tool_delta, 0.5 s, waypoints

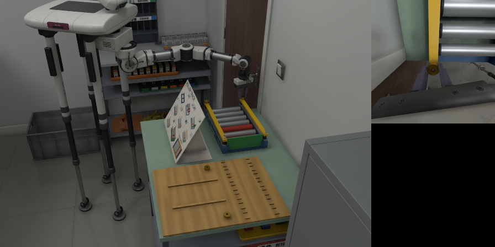R 328 1057 1948, 0 100 0, -91 0 -42, 27. Base. Camera 1169, -1 54 84, 100 2 0

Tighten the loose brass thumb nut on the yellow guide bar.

R500502499500500487513 B500500500
